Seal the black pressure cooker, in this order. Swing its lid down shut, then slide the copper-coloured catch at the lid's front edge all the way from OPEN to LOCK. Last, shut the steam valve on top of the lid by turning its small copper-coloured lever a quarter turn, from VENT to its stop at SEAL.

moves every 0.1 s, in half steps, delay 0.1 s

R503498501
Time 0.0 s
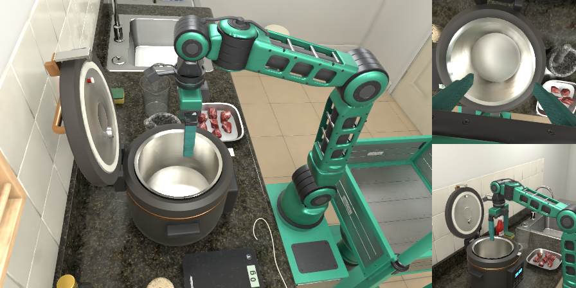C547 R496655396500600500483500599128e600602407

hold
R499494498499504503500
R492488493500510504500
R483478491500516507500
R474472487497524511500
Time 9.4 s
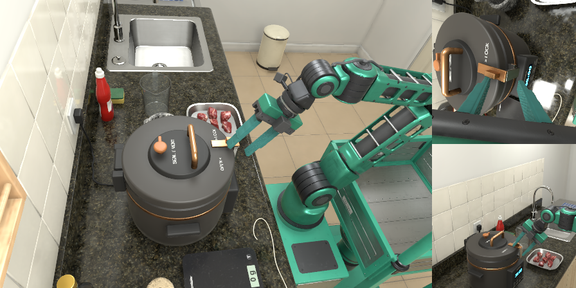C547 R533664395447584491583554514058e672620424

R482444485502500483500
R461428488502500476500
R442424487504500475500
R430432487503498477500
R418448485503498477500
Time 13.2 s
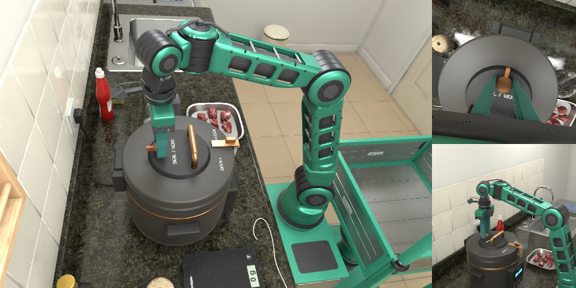C547 R481658384500600501473499596034e580606409

R503492498497500499540
R503486498498500501540
R502470503499502505524
R502446499498500513500
R501426502497500523500
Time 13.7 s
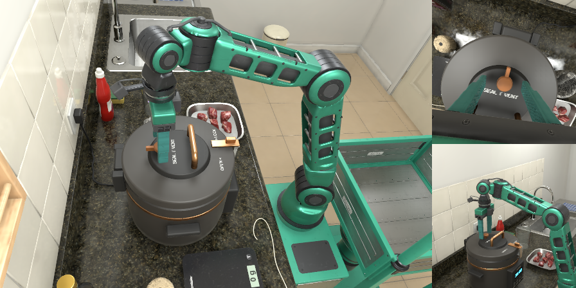C547 R481653384497600500473499596090e581606409

R505410501496500533500
R514408504495500535500
R515414505496500533500
R513438506497502523500
R512462505496500514500
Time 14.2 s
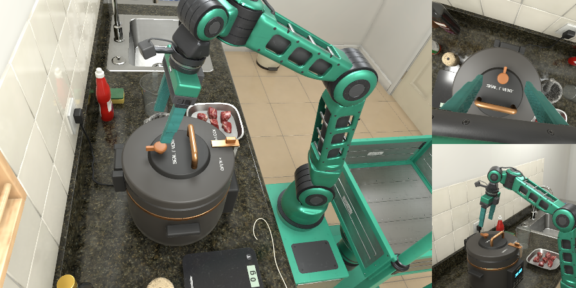C547 R483631384470595497474495596090e598603408

R506482503
hold
hold
hold
hold
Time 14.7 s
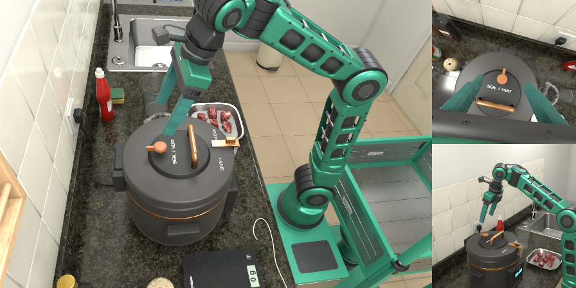C547 R483629384466594496474495596090e600602408

hold
R501494506
R501492506
hold
hold
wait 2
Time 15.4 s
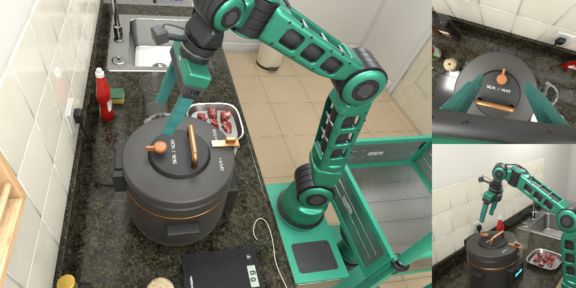C547 R483628384466594496474495596090e599602408

hold
hold
hold
hold
hold
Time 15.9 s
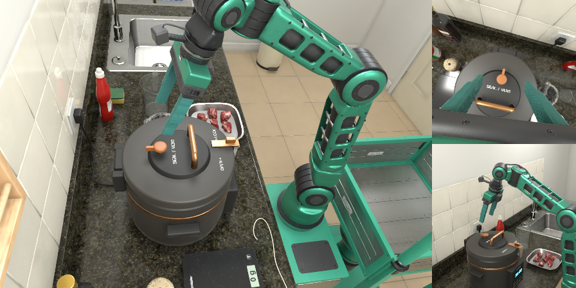C547 R483628384466594496474495596090e599602408

done
